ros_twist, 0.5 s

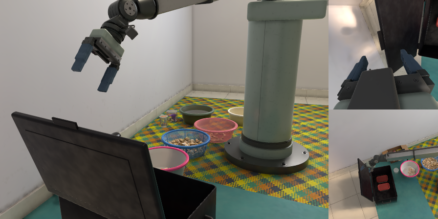R 1074 -418 642, 63 -13 -76, -75 16 -65, 94. Camera 1698 34 766, -89 -36 -28, -36 93 -3

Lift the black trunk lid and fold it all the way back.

twist: {linear: {x: -0.007, y: 0.001, z: 0.011}, angular: {x: 0.00, y: 0.00, z: 0.00}}
gripper: {position: 0.094}
